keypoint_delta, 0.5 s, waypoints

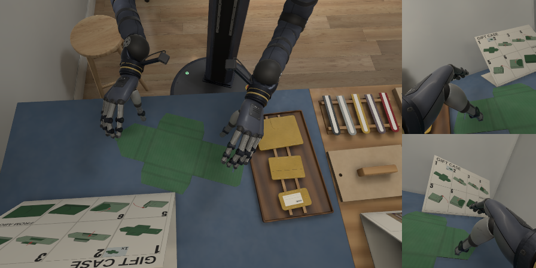R -192 627 270, 8 72 -69, -41 -60 -68, 96, tips 15 -12 123, 21 106 124, 4 106 125, -13 107 122, -28 104 102. L 70 601 200, -50 71 -50, 1 57 82, 96, tips 15 12 123, 21 -106 124, 4 -106 125, -13 -107 122, -28 -104 102. Base. Camera 1501, 1 93 36, 100 -1 0

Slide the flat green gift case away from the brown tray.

R499500500502500500502500500t500500500i500500500m500500500r500500500 L472526511515505485519498490t500500500i500500500m500500500l500500500
